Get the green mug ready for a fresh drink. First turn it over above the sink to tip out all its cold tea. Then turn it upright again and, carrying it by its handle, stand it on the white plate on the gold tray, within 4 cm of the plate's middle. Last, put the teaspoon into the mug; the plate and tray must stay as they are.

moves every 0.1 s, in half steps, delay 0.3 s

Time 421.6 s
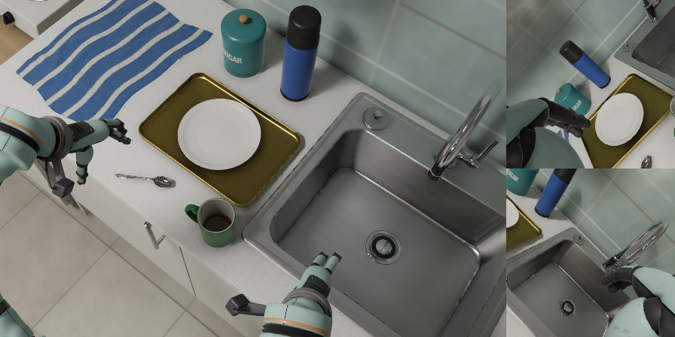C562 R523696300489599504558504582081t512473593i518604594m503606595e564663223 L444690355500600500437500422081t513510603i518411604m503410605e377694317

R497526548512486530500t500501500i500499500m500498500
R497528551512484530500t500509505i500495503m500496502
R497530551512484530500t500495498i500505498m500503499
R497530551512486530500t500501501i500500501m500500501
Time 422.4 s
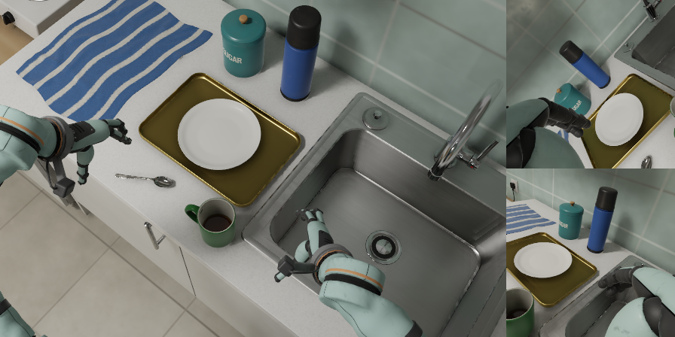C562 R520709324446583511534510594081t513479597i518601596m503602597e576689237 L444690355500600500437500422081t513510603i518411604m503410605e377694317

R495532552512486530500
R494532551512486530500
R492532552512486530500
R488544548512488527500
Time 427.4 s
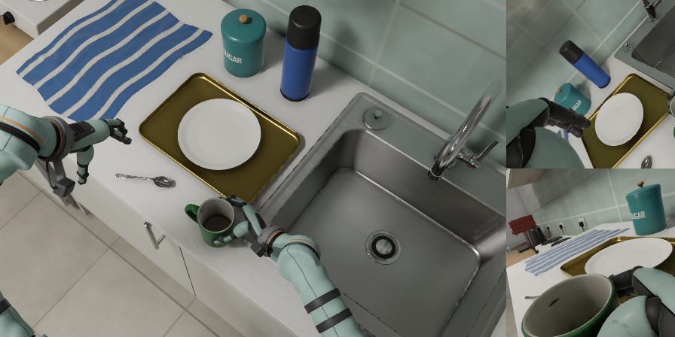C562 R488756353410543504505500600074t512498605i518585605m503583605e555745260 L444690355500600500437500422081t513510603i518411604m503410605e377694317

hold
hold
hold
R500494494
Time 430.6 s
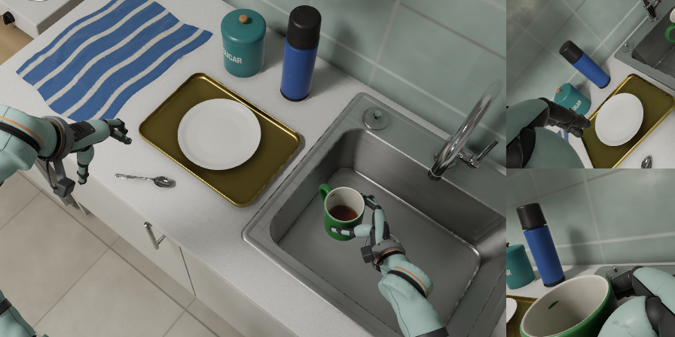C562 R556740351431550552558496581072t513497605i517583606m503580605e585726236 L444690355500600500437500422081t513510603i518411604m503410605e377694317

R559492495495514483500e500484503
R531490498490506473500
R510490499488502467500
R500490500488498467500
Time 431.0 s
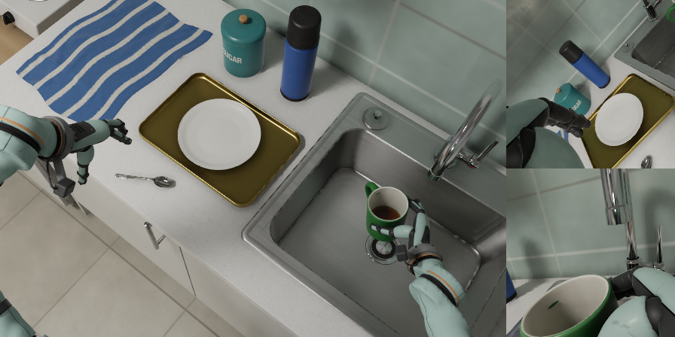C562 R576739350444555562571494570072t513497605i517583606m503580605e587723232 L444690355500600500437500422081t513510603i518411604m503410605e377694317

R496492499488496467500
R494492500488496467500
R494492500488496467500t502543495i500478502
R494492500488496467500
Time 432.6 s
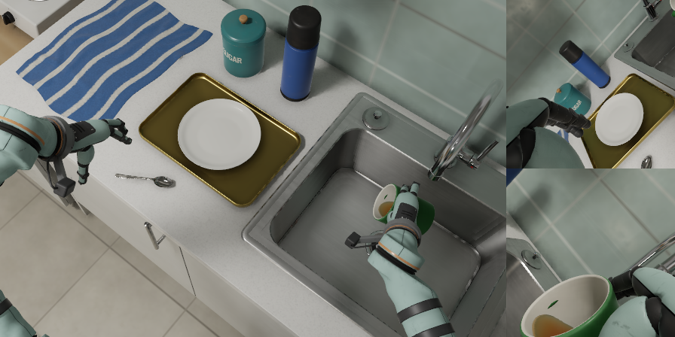C562 R580739352520592534539461583071t513497604i517582606m503581606e577707244 L444690355500600500437500422081t513510603i518411604m503410605e377694317

R487496498492496466500
R487496498492496466500
R490498498492496466500e480494520
R487498498492494466500
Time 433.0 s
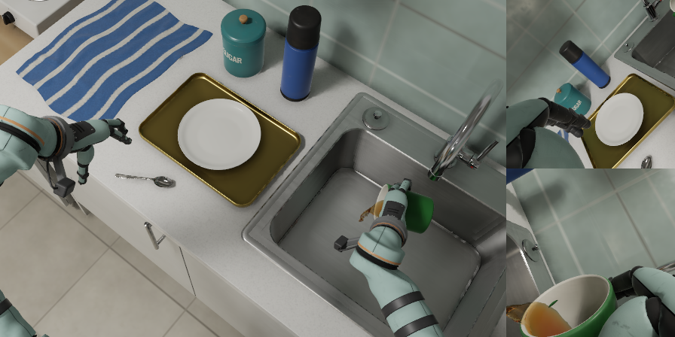C562 R579739353543586529526458587071t513497604i517582606m504580606e574706247 L444690355500600500437500422081t513510603i518411604m503410605e377694317

R487496498492494466500
R489498500493496465500
R490500498495496466500
R489500497495496466500
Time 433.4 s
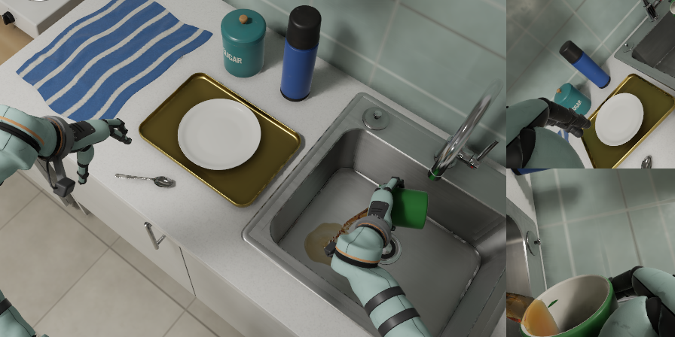C562 R577739353563573526511458590071t513497605i517582606m504580606e571704250 L444690355500600500437500422081t513510603i518411604m503410605e377694317

R489500497495496466500t500543494i501479502
R490498498495496466500
R490498498495496466500e481500515
R490500498495496466500
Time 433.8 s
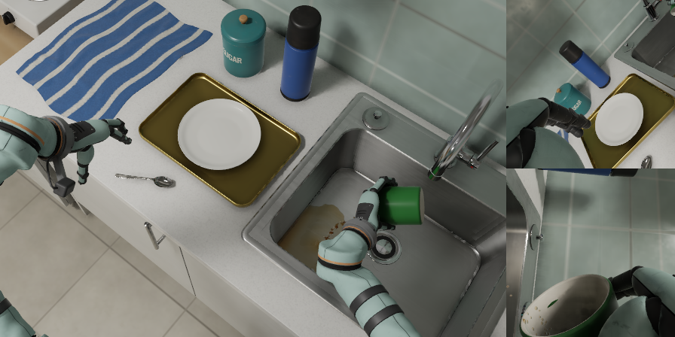C562 R575739354581553525495462593071t514497605i517582606m504580606e568706254 L444690355500600500437500422081t513510603i518411604m503410605e377694317

R490500498495496466500
R492500497496496465500
R492498497496496465500
R492500497496496465500
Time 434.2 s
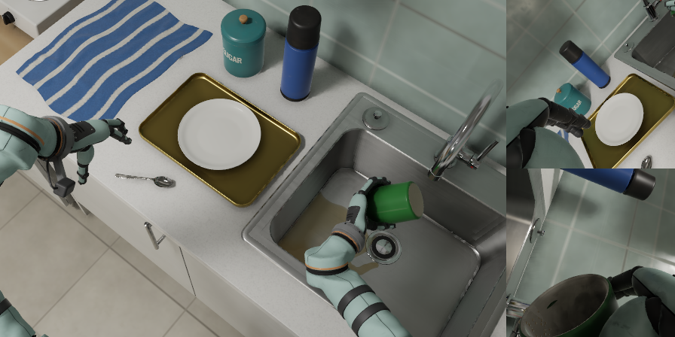C562 R573739355590534526485468594071t512497604i519582606m504581606e565706256 L444690355500600500437500422081t513510603i518411604m503410605e377694317

R493498499499496473500
R497498497499498487500
hold
hold
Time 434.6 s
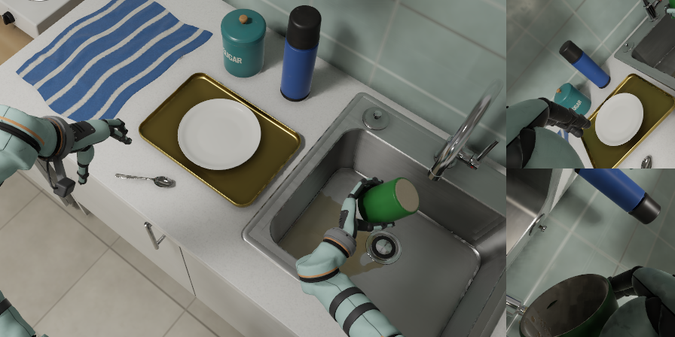C562 R572739355595507529473478594071t512497604i519582606m504581606e563708258 L444690355500600500437500422081t513510603i518411604m503410605e377694317

Rt502543495i499480502m499480498
hold
hold
R501492496501502516500e499496501
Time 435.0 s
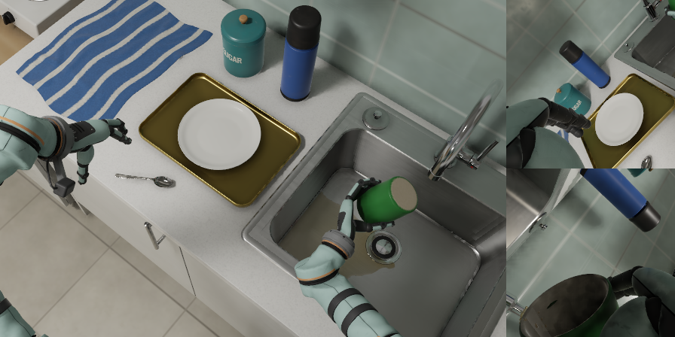C562 R571739355595504530472479594071t512497604i519582606m504581606e563708258 L444690355500600500437500422081t513510603i518411604m503410605e377694317

R506490494504504530500e503492497
R509490494505504534500e506492494
R510490493505504537500e509496494
R509490494505504537500e510494490
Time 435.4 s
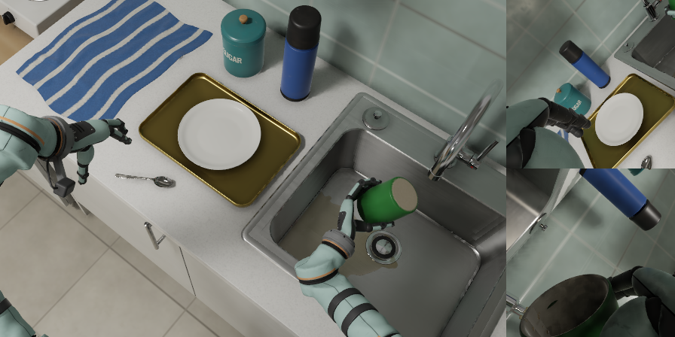C562 R572739355595509529474478594071t513497604i518582606m504580606e563708258 L444690355500600500437500422081t513510603i518411604m503410605e377694317

R509490494505506534500
R510490493505506534500
R509492494505504534500
R510492493507504533500
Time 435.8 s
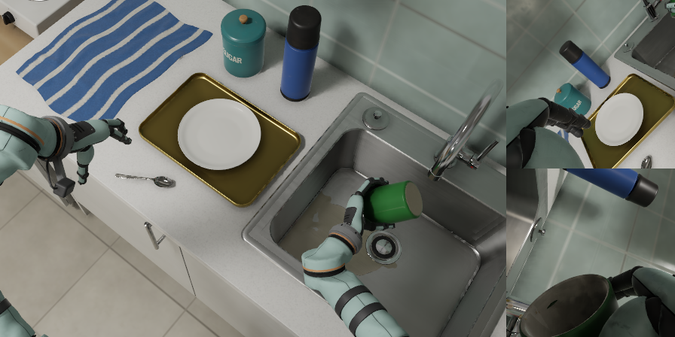C562 R573739355590534526485468594071t513497604i518582606m504580606e565706256 L444690355500600500437500422081t513510603i518411604m503410605e377694317

R510492493508504534500
R510492493507504535500
R510492493508504534500e510496490
R511490494508504534500
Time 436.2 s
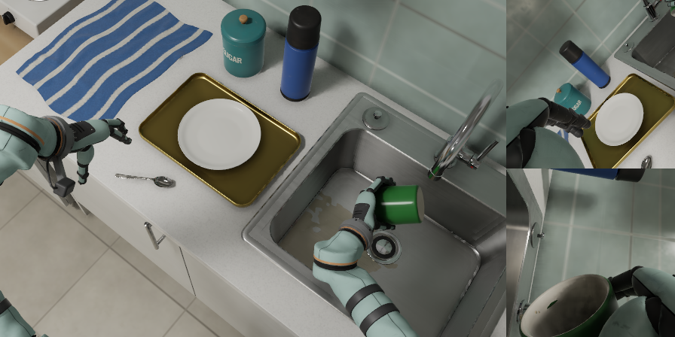C562 R575739354579556525498462593071t513497604i518582606m504580606e568705253 L444690355500600500437500422081t513510603i518411604m503410605e377694317

R513490493508504534500t503544495
R510492493508504534500
R510492493508504534500
R510494493508504534500
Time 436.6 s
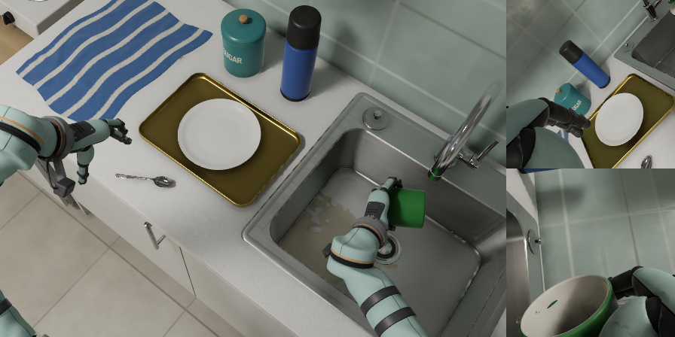C562 R577739353560576526514458590071t513497604i518582606m504580606e572705250 L444690355500600500437500422081t513510603i518411604m503410605e377694317

R511494492510506533500
R509494492510504533500
R506494492510504533500
R506494492510504533500e510506490
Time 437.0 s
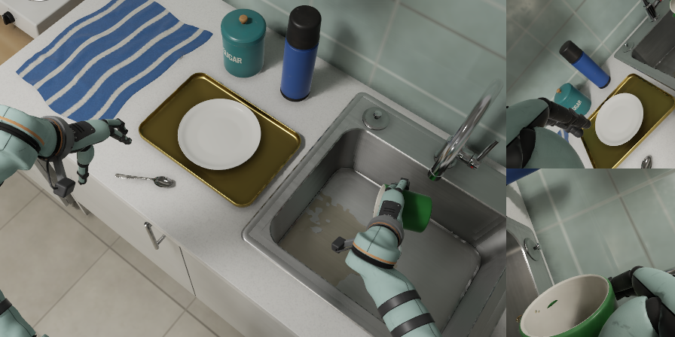C562 R579739353541586529526458587071t514497604i518582606m503580606e575706247 L444690355500600500437500422081t513510603i518411604m503410605e377694317

R504494493511504534500e510506490
R504494493511504534500e510510490
R506496492511504534500
R506494492512504533500
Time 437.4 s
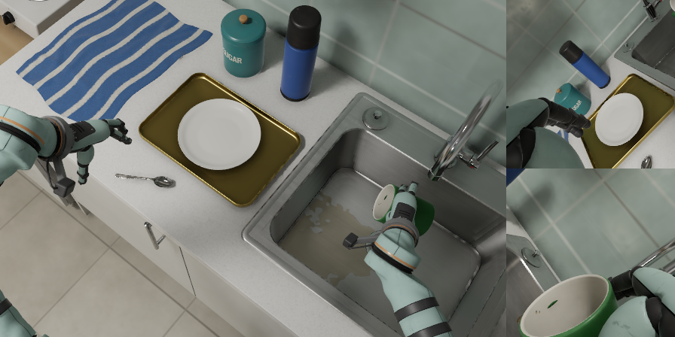C562 R580739352519592534540461583071t513497604i518582606m503580606e578707244 L444690355500600500437500422081t513510603i518411604m503410605e377694317

R506498492511504531500
R504496493511504534500t501544494i500481502
R506496492511506534500
R506496492512506533500
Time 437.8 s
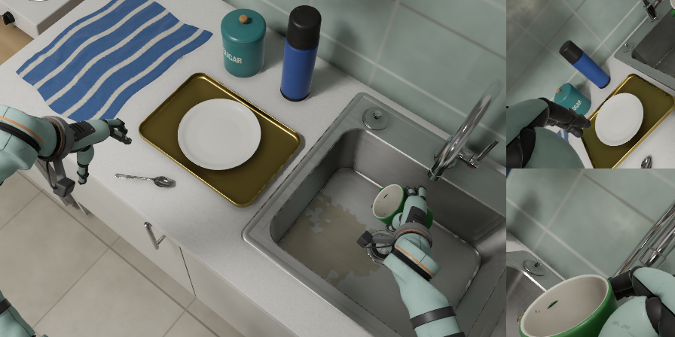C562 R580739352496591542552466578071t513497604i518582606m503580606e581710241 L444690355500600500437500422081t513510603i518411604m503410605e377694317

R504498493514504531500
R504498493514504531500
R503498492514504534500
R503498492514504534500
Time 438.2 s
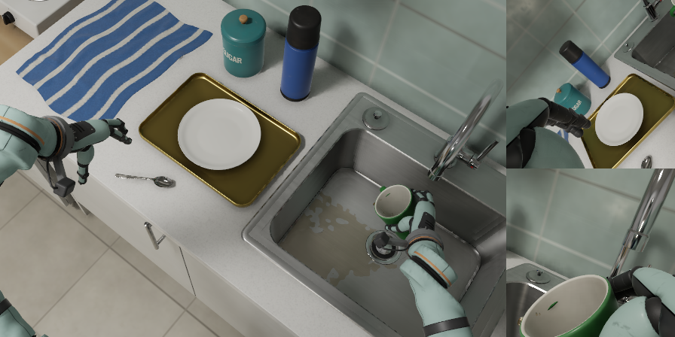C562 R581738351475583550563475573071t512497604i518582606m503580606e583714237 L444690355500600500437500422081t513510603i518411604m503410605e377694317

R500498492514504531500
R485500493514500531500e506520492
R463502494512498530500t505544495
R434502498508492520500
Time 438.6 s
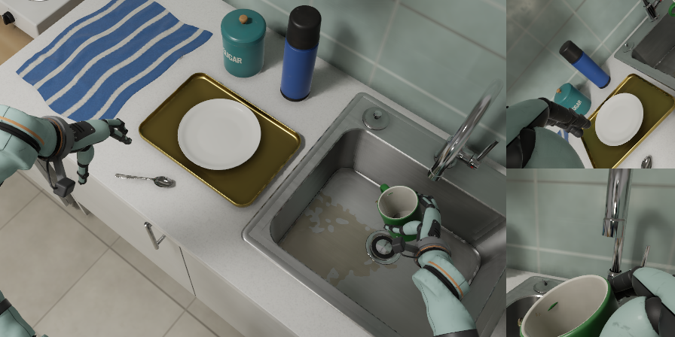C562 R581739351457569558571485569071t511497604i518582606m503581606e586719234 L444690355500600500437500422081t513510603i518411604m503410605e377694317

R408500500506486511500
R397502500504484507500
R394502500503484506500
R394500500501482504500
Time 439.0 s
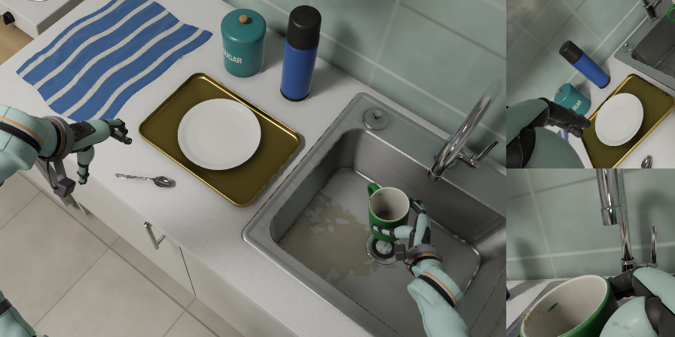C562 R572739351443554562571494570071t511497604i518582606m503581606e587723233 L444690355500600500437500422081t513510603i518411604m503410605e377694317

R395502502501482504500
R395502502500484506500e476510535
R395502502500484506500e474508534
R397502500501482504500e470512538
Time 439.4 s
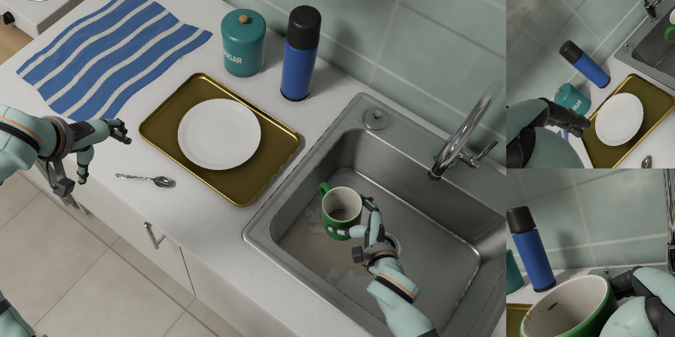C562 R546740351432549555561496579071t511497604i518582606m503581606e583728239 L444690355500600500437500422081t513510603i518411604m503410605e377694317

R397500500501482504500e466512539
R397500500501484504500e463512539
R400500500501484504500t506544495i499481502
R409502499501486504500
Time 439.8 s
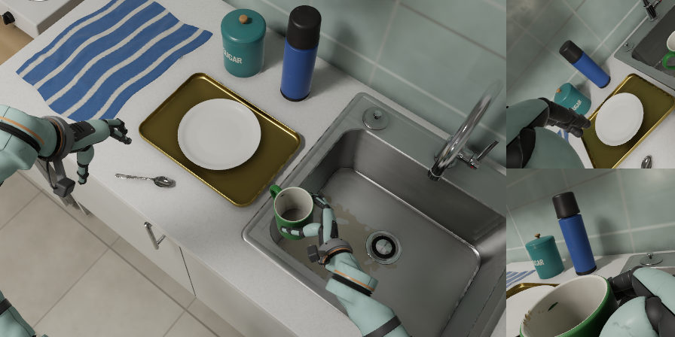C562 R525742352425547547552498586071t511497604i518582606m503581606e578730245 L444690355500600500437500422081t513510603i518411604m503410605e377694317

R421504499500488506500
R435510499500488503500
R446516499500490503500
R463524497
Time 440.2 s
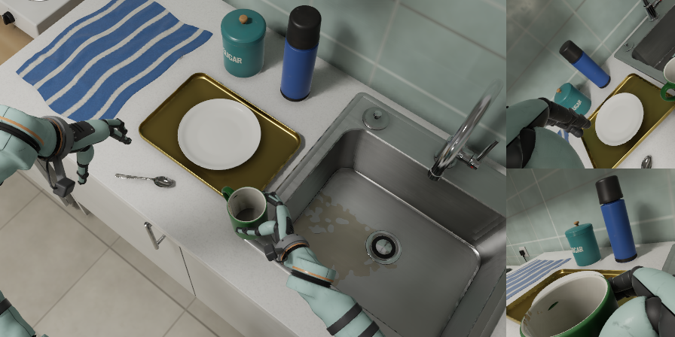C562 R502743353419544538541499591071t513497604i517582606m503580606e569733253 L444690355500600500437500422081t513510603i518411604m503410605e377694317

R477526497501498501500
R489524497t503544494
R493520496500498500500
R496510496
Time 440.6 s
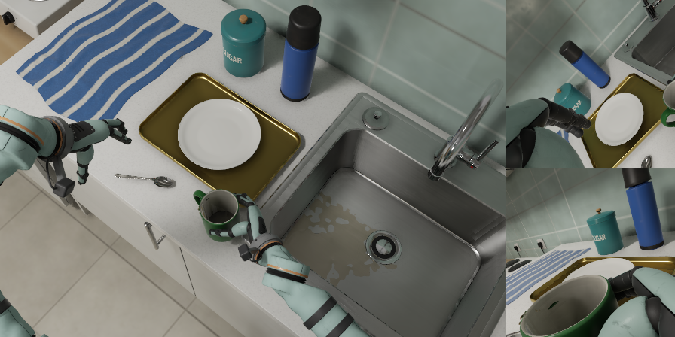C562 R490748353415543532535500594071t513497604i516583606m503580606e563737258 L444690355500600500437500422081t513510603i518411604m503410605e377694317

hold
hold
Rt502544494i501481502
R501496496
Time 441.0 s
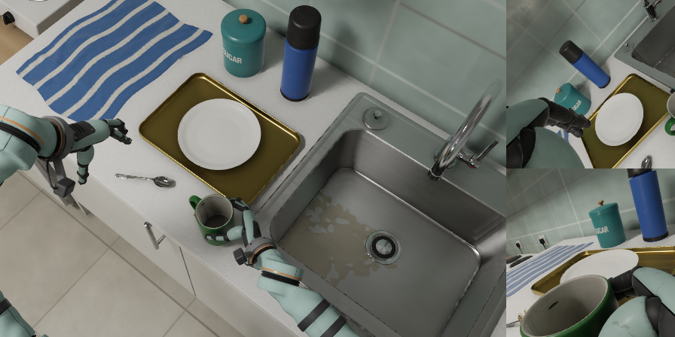C562 R488753353415542531534500594071t513497604i516583606m502580606e561740258 L444690355500600500437500422081t513510603i518411604m503410605e377694317

R503502494503500503500
R504510496506500506500
R504512496508500506500
R501510496507500504500t502533498i500486502m500485499
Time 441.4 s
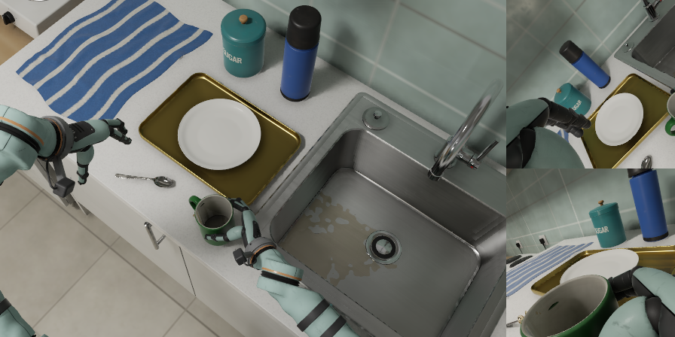C562 R488753353415543531534500594071t512498604i517583606m503581606e561740258 L444690355500600500437500422081t513510603i518411604m503410605e377694317

Rt501511501i500495501m500495500
R500500497t500499500i500501500m500501500
Rt499499500m500501500
Rt499498500i500501500m500502500
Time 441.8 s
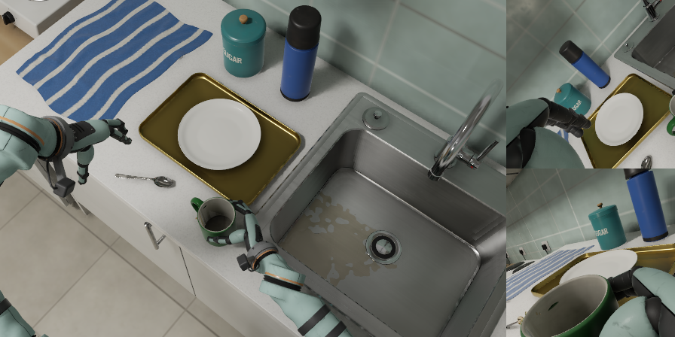C562 R489756353413538532534497594072t512498604i517583606m503581606e561746256 L444690355500600500437500422081t513510603i518411604m503410605e377694317

Rt499499500m500502500
Rt499495499i500504498m500506500
Rt500488496i500511494m500511497
Rt501485493i501519488m500516493
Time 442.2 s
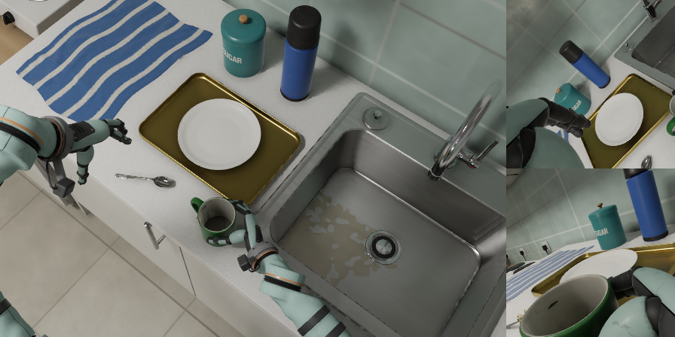C562 R489756354413538532534497594077t512494604i517586605m503583606e561746256 L444690355500600500437500422081t513510603i518411604m503410605e377694317

Rt502486492i501515490m501514492
Rt500492495i500507496m501510494
Rt500496497
hold
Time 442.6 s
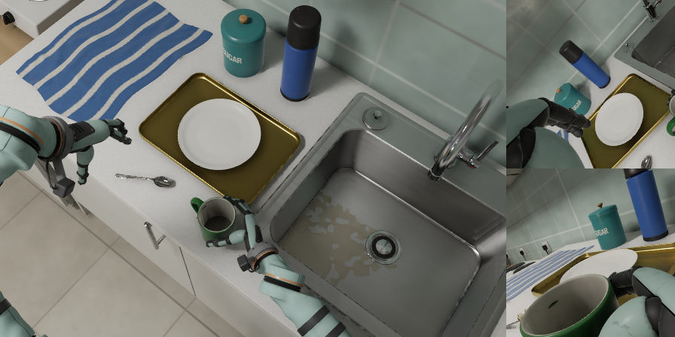C562 R489756353413538532534497594081t512484601i517596600m503593603e561746256 L444690355500600500437500422081t513510603i518411604m503410605e377694317

hold
hold
R517486489
R536476482e533472485
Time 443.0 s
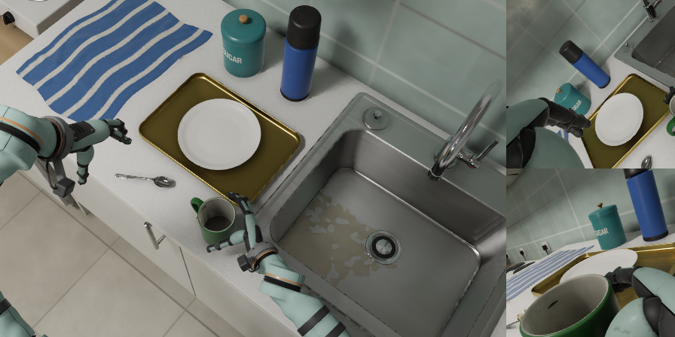C562 R489756353413538532534497594081t513476596i518603596m504602598e561746256 L444690355500600500437500422081t513510603i518411604m503410605e377694317

R548468478e543460481
R557464475e547458474
R565458470e553448468
R571452467e554434461
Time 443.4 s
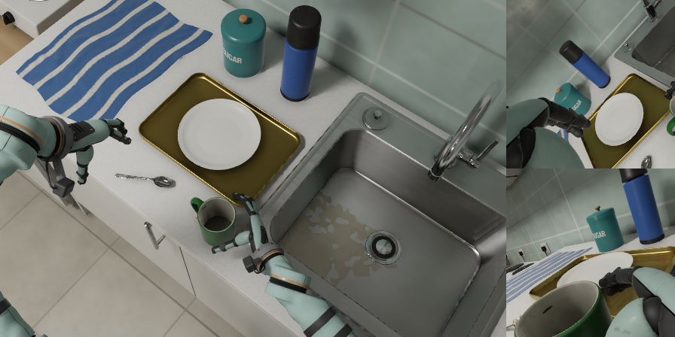C562 R493754352413538533534497594081t513476596i517603596m504603598e564744254 L444690355500600500437500422081t513510603i518411604m503410605e377694317

R568446461e550428457
R560438455e546426452
R549440452e539432454
R540442455
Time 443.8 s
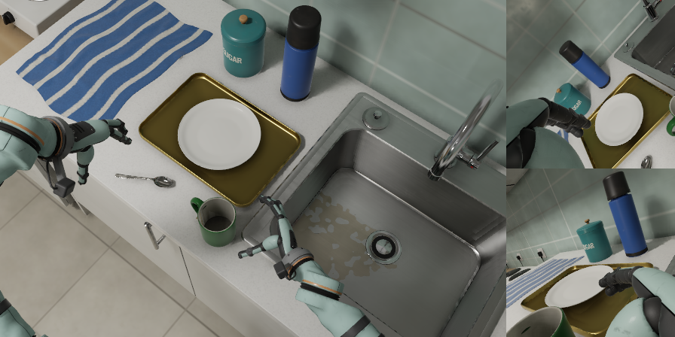C562 R507745346413538533534497594081t513476596i517603596m504603598e576733247 L444690355500600500437500422081t513510603i518411604m503410605e377694317

R532446461
R526452464
R524458465
R520464469
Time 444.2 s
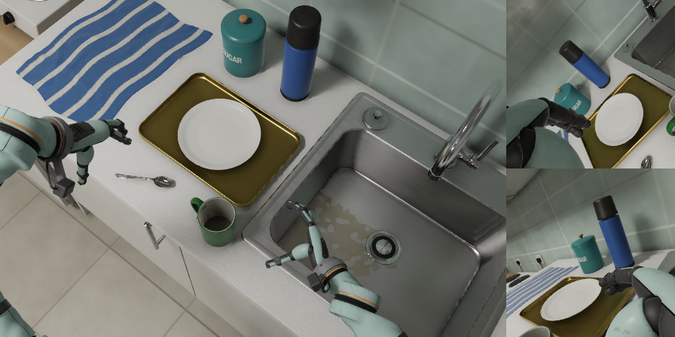C562 R519733337413538533534497594081t513476596i517603596m504603598e585719236 L444690355500600500437500422081t513510603i518411604m503410605e377694317

R512476480
hold
hold
hold
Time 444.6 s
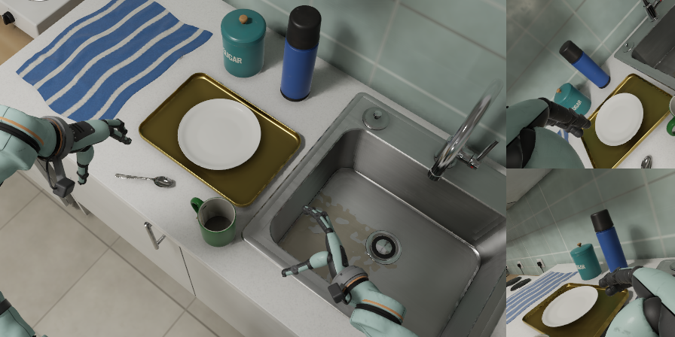C562 R525724330413538533534497594081t513476596i517603596m504603598e588712228 L444690355500600500437500422081t513510603i518411604m503410605e377694317

hold
hold
L503502492510512502500t500495501i500505501m500506500
L507510490520524506500t500489501i500511501m500511500
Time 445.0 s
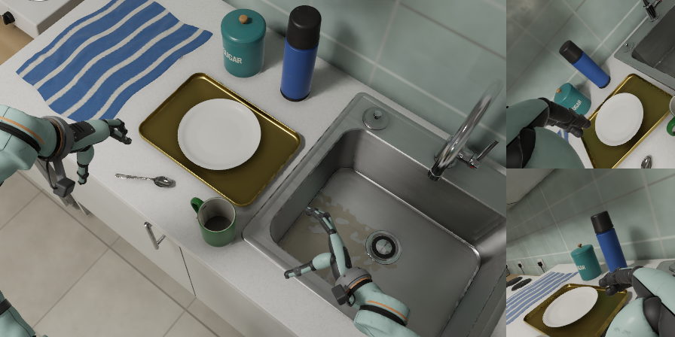C562 R525723330413538533534497594081t513476596i517603596m504603598e589712228 L444690355500600500437500422081t513510603i518411604m503410605e377694317

L509514492523528506500i500512501m500512500
L509514492521528504500t500487500i500512500m500512500
L509512492520528506500t500488500i500511500m500512500
L506512492521530507500t500488500i500511500m500512500
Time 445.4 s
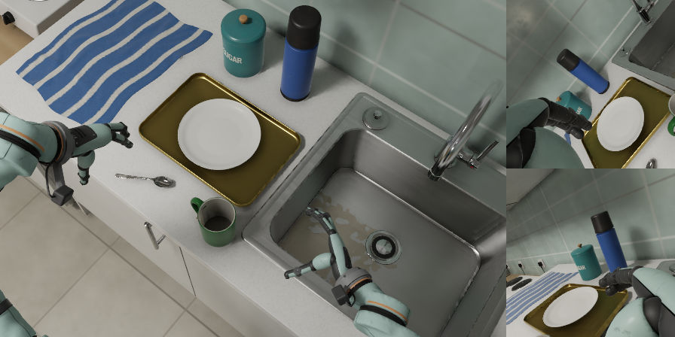C562 R525723330413538532534497594081t513476596i517603596m504603598e589712228 L445691355498600508431504428078t513506604i518416605m504415605e377697318

L506514492523530506500t500487500i500511500m500512500
L509514492521528504500t500488500i500511500m500512500
L509514492521528504500t500490500i500505500m500505500
L506514492521528504500t500497500i500506500m500505500
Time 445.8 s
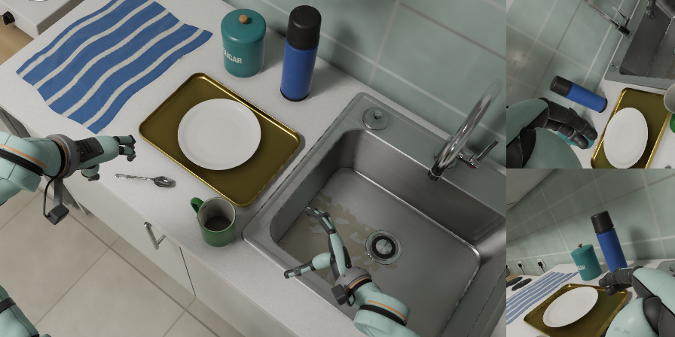C562 R525723330413538532534497594081t513476596i517603596m504603598e589712228 L447695354498596527415512449045t513490605i518432606m504432605e376707322

L506514492518530504500t500497500m500503500
L507514493518530504500t500497499i500505499m500503499
L507514493521528504500t501484496i500511497m500506498
L506514492521528504500t500497499i500503499m500501499
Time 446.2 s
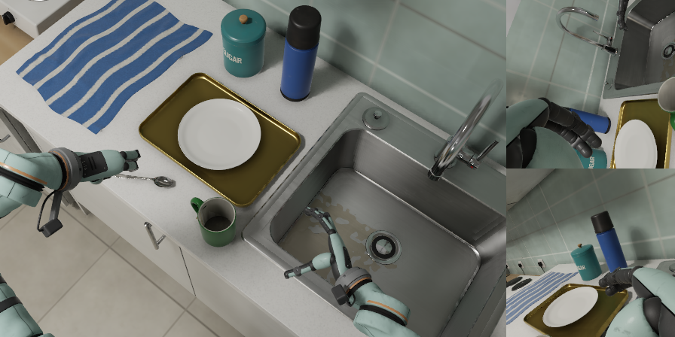C562 R525723330413538532534497594081t513476596i517603596m504603598e589712228 L448698354501591541406515469028t513480605i518440606m504440605e376714324

L506516492521530504500t501490497i500507498m500504499
L506516494520530503500t499507502i500494502m500498502
L506516494520528503500m500499501
L507518493520528503500m500498501
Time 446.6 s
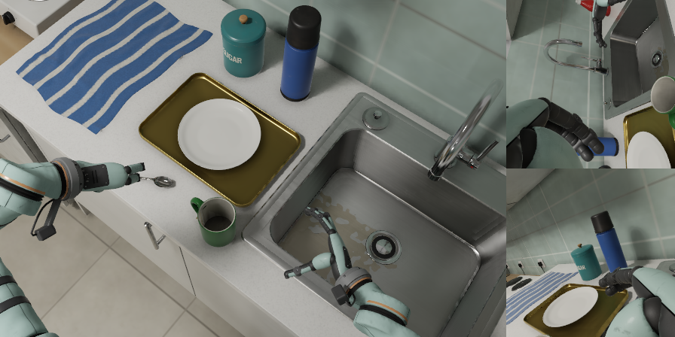C562 R525723330413538532534497594081t513476596i517603596m504603598e589712228 L450702353509584554401515493011t513471603i518449604m504445604e378724327

L507518493520530503500i500498500
L506516494520530503500e530550510
L506518494520530503500e530550507
L506520494520530503500e530548505
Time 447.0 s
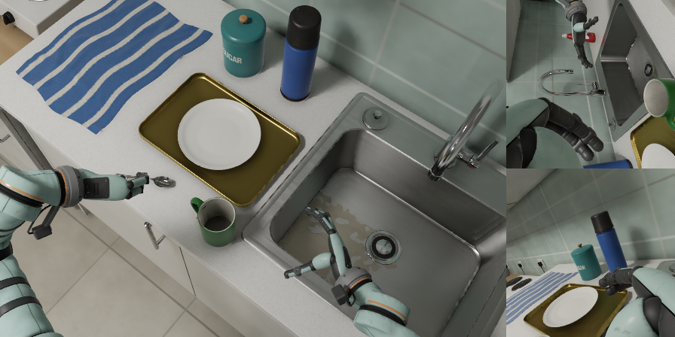C562 R525723330413538532534497594081t513476596i517603596m504603598e589712228 L452706353521575563402512518020t512477604i518444606m504444605e382735329

L506520494521528502500
L507520496521528502500
L507520496521530502500
L506522497521530502500
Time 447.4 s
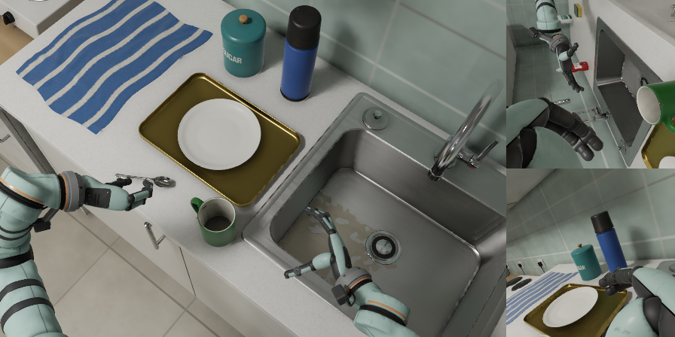C562 R525723330413538533534497594081t513476596i517603596m504603598e589712228 L454712353537563568410504544022t512478605i518444605m504444605e389749331

L506524497520528500500
L507526496521528499500
L509530497521528499500e537546489
L509532497520528497500e540546486
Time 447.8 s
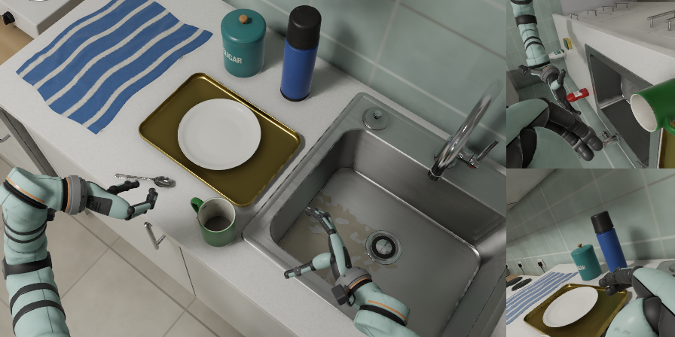C562 R525723330413538532534497594081t513476596i517603596m504603598e589712228 L456716353550553568421496561022t512478605i518444605m504444605e393756330

L511534497521528496500
L510540499524526493500
L511546500526524492500
L514550500526520492500e530552462
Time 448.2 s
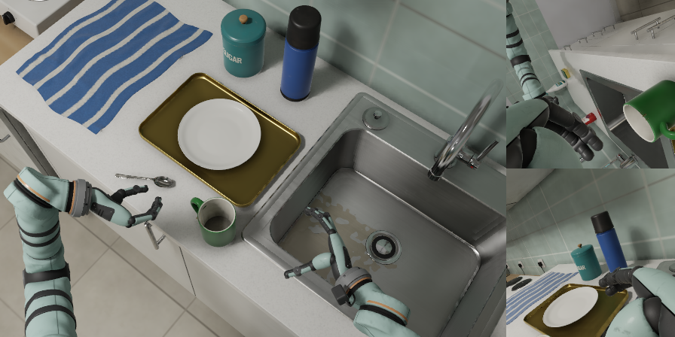C562 R525723330413538533534497594081t513476596i517603596m504603598e589712228 L458723352566542563436486576022t512478605i518444605m504444605e401767327

L514554500524516490500
L511552500524512490500e534552452
L508544500520506492500e523540458
L508536500513502496500
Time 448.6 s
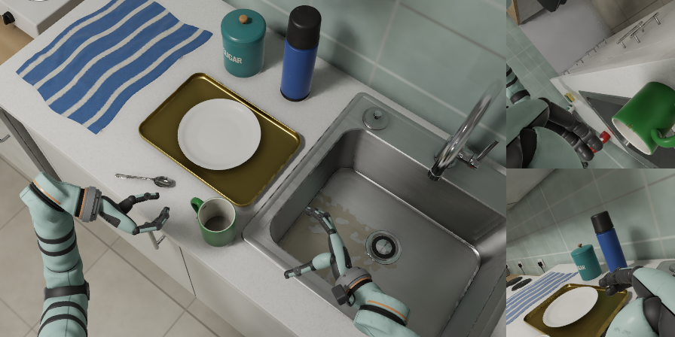C562 R525723330413538532534497594081t513476596i517603596m504603598e589712228 L461734353579525556450474582022t512478605i518444605m504444605e408778320

L506530500
L506522500
L504510499500500500500
L500500497
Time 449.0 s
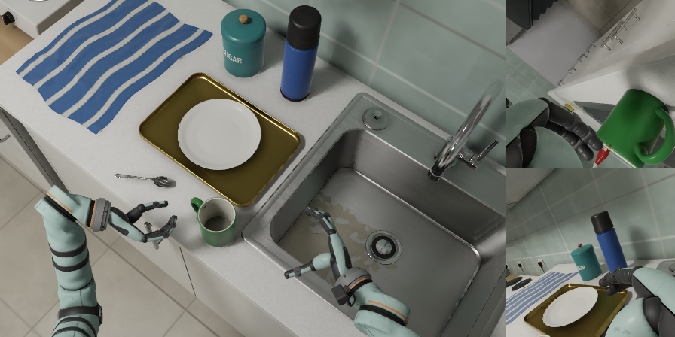C562 R525723330413538532534497594081t513476596i517603596m504603598e589712228 L463744353583512554453465581022t512478605i518444605m504444605e414788310

hold
hold
hold
hold
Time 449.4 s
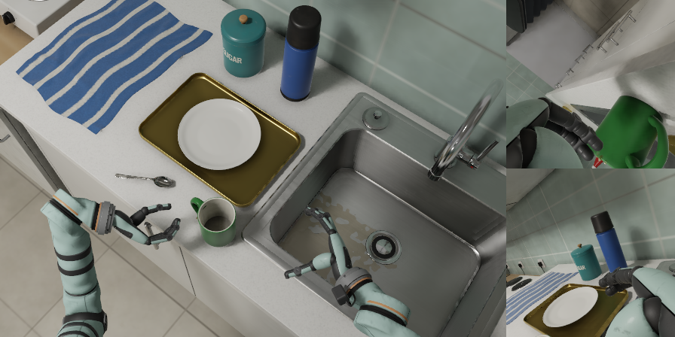C562 R525723330413538533534497594081t513476596i517603596m504603598e589712228 L464748354584512554453464581022t512478605i518444605m504444605e415790308

hold
L499494496
hold
hold
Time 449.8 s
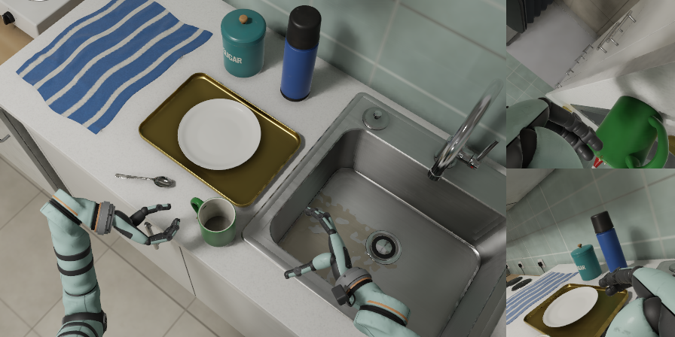C562 R525723330413538532534497594081t513476596i517603596m504603598e589712228 L464747354583512554453464581022t512478605i518444605m504444605e415790308

hold
L511510509
L520522520500502500500
L524526524
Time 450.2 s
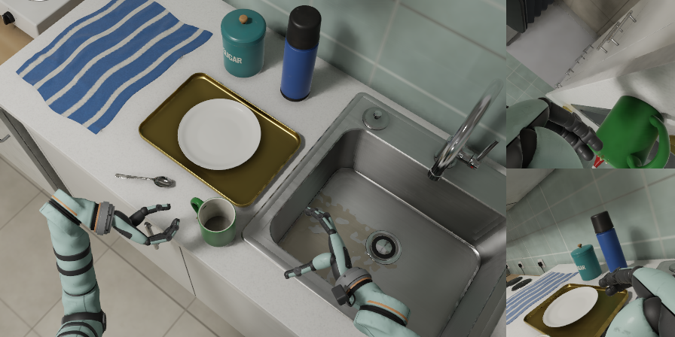C562 R525723330413538532534497594081t513476596i517603596m504603598e589712228 L464747353583512554453464581022t512478605i518444605m504444605e415789308

L524526524501502501500
L524518524e520498503
L521508524500500500500e517494509
L517502520
